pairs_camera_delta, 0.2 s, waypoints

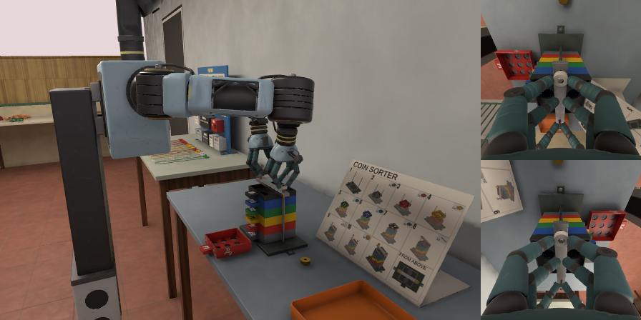R 131 68 1100, -6 90 43, -92 12 -38, 16, tips 19 -16 131, 19 17 131, -19 10 129, -19 -8 129. L 82 41 1212, 11 99 6, 92 -12 38, 17, tips 19 16 131, 19 -17 131, -19 -10 129, -19 10 129. Base. Camera 567, -2 -97 -25

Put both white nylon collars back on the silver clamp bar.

R: position x=+1 y=+13 z=+4 rotation rx=+0.5 ry=-0.1 rz=+0.4 grip=+3 thumb thumb_x=+0 thumb_y=-2 thumb_z=+0 index index_x=+0 index_y=+2 index_z=+0 middle middle_x=+0 middle_y=+2 middle_z=+0 ring ring_x=+0 ring_y=-2 ring_z=+0 | L: position x=+1 y=+12 z=+3 rotation rx=-0.1 ry=+0.4 rz=-0.2 grip=+3 thumb thumb_x=+0 thumb_y=+2 thumb_z=+0 index index_x=+0 index_y=-2 index_z=+0 middle middle_x=+0 middle_y=-2 middle_z=+0 ring ring_x=+0 ring_y=+2 ring_z=+0 | base forward=+0 left=+0 turn_left=+0.0
